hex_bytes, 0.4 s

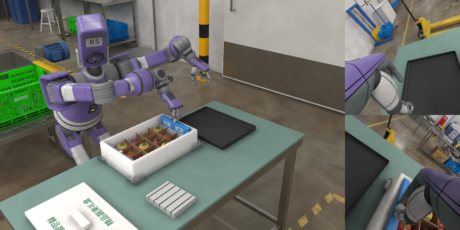R -14 783 1478, -1 100 2, 67 2 -74, 5, tips 15 31 124, 16 56 125, 7 45 63, -11 43 55. L 121 672 1644, 0 100 0, -95 0 30, 31, tips 15 -15 124, 15 -79 125, 6 -43 74, -10 -40 66. Base. Camera 905, -2 46 89, 100 4 0

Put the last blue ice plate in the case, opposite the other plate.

7FA80F9627D97F4801FFF800800800800800800800800800800800800800800800800800800AE6800800800800800800800800800800800800800800800
